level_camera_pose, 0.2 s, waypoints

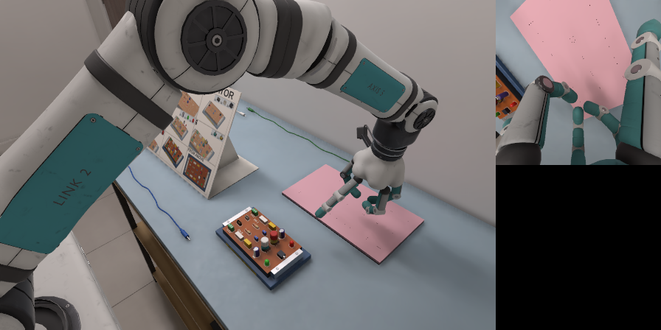R 220 518 515, -12 99 12, 67 17 -72, 16, tips 0 -16 133, 111 -36 131, 9 13 133, -10 13 133, -113 -36 129. Base. Camera 1403, -4 61 79, 100 7 0
R555629379488599512567517428016t500500500i500500500m500500500r500500500l500500500 B500500500

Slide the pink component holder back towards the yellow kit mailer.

R561632381489598513562517423016t500501500i501500499r500500501l500499499
